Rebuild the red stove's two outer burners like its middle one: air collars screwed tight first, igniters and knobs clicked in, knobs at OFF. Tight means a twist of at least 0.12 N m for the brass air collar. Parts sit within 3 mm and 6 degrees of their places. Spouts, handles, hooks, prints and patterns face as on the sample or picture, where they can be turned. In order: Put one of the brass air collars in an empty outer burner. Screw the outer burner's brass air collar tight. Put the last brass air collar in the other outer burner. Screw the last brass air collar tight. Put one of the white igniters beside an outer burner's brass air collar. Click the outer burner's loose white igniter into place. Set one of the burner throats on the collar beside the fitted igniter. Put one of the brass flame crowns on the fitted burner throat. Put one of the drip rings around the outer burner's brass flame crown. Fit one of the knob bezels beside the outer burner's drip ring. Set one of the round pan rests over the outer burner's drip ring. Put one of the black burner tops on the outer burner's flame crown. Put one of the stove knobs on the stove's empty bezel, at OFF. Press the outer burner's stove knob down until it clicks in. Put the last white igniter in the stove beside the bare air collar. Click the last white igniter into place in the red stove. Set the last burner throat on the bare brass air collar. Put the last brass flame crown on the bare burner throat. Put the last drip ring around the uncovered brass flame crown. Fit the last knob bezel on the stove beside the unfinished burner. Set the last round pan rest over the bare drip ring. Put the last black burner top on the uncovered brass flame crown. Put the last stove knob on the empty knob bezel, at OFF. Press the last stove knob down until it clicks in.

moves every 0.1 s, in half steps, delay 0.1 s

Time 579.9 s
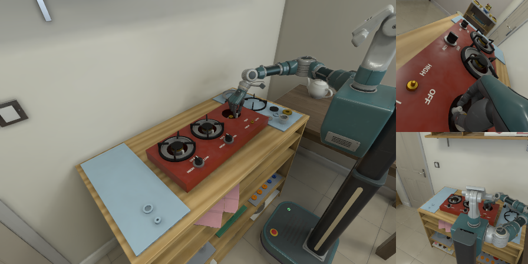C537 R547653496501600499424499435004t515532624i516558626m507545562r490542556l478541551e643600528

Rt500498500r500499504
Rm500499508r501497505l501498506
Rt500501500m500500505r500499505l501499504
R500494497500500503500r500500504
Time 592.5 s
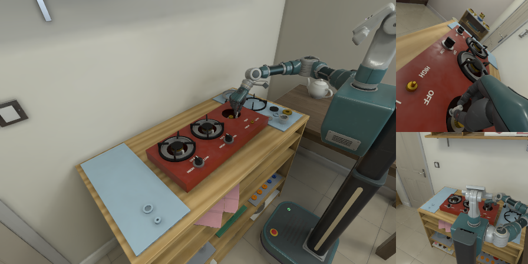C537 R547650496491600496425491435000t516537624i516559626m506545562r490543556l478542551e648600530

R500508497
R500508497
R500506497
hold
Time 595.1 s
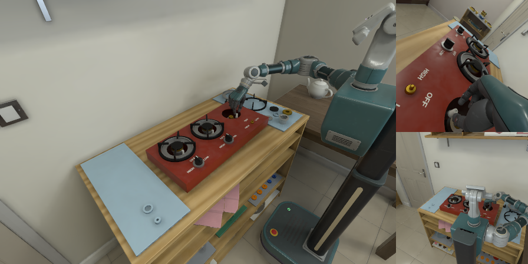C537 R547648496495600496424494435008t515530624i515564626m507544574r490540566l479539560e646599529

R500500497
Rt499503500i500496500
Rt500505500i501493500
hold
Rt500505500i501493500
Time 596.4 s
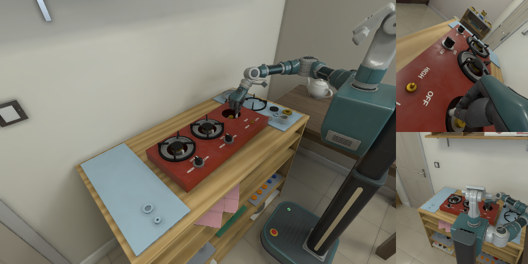C537 R547649496495600496424493435000t515540625i517552626m507544574r490540566l479539560e646600529

R500514497t501512496i502487496m500500497r500500497
R500514497m500500497r500500497l501501497
Rm500500497r500500497
Rt501506499i501496499m500500497r500500497l501501498
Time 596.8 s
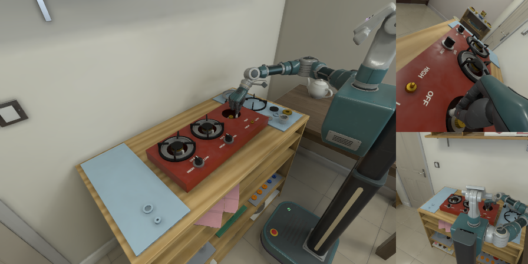C537 R547650496494600496424493435000t515540624i517550625m507544570r490540562l479539556e646601529

Rt501505499m500500499r500501499l500500499
Rm500500501r500501501l500500501
R500516497t501511497i501491497r500501501l500500501
R500520497t501511496i501490496m500500499r500501499l500500499
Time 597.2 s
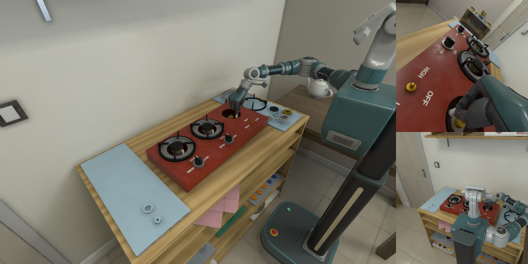C537 R547650496494600496424493435000t515540625i517550625m507544568r490540561l479540555e645601529

R502522496m500500497r500501497
R502524496t502511496l500501498
R502526499t502512496i502488496m500500497r500501498l500501498
R502524499499500496500m500501498r500501498
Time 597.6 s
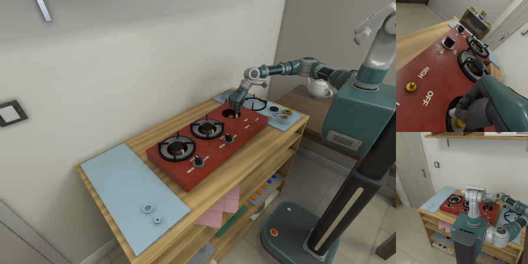C537 R547650496494600496424493435000t514541624i517551625m507544566r490542559l478540554e645601529

Rm500501498l500501498
hold
R502526496
R504530495m500500499r499501499
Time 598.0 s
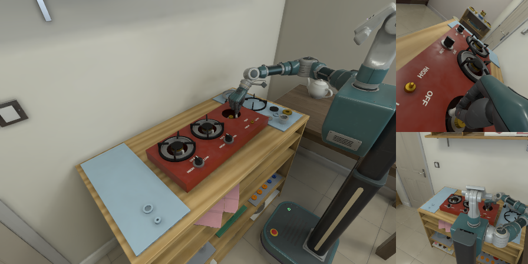C537 R547650496495600495424493435000t514541624i517551625m507545564r490542557l478542551e645601529

R505534496500498497500
hold
R503534498502498496500
hold
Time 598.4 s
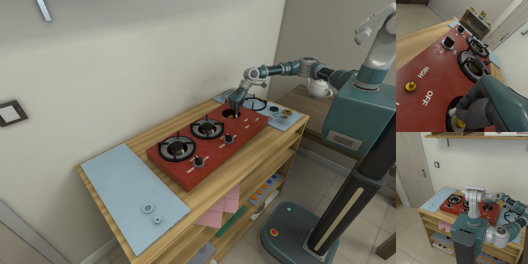C537 R547650496494600495424493435000t514541624i517551625m507545563r489543556l478542551e645601529

hold
R503538498
R503542498501500494500
hold
hold
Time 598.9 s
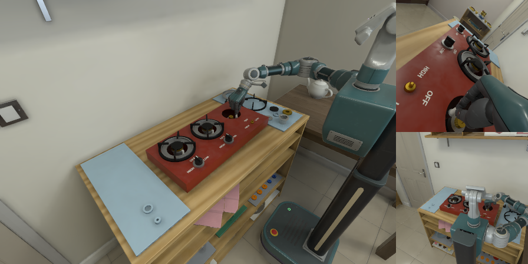C537 R547650496495600496424493435000t514541624i517551625m507545563r489543556l478542551e645601529

R503546498
R503550498
hold
R503550498499498493500
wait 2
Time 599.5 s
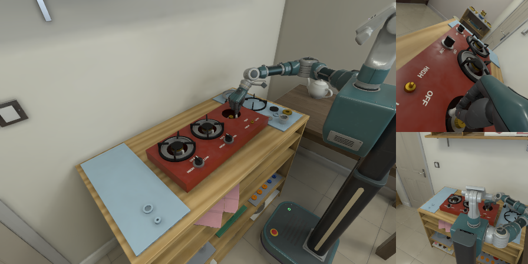C537 R547650496495600496424493435000t514541624i517551625m507545563r489543556l478542551e644601529

R506550498
hold
hold
R506550501
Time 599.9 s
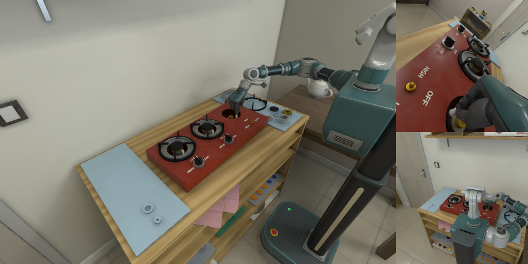C537 R547650496495600496424493435000t513541624i517551625m507545563r489543556l478542551e644601529

hold
R507550499
hold
hold
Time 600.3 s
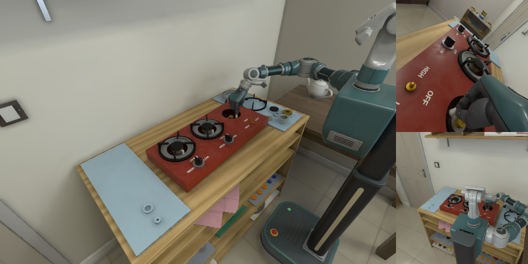C537 R547650496495600496425493435000t513541624i517551625m507545563r489543556l478542551e644602529

hold
R508550501e506508501
Re506508501
R506550501501500494500
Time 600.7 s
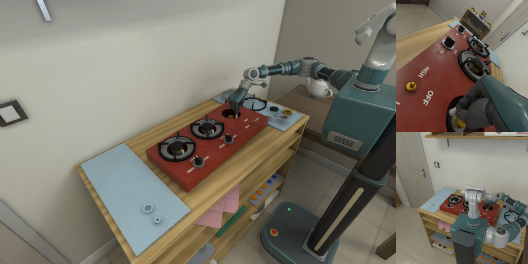C537 R547650496495600496425493435000t513541624i517551626m507545563r489543556l478542551e645601529

hold
hold
R508550501
R510550503
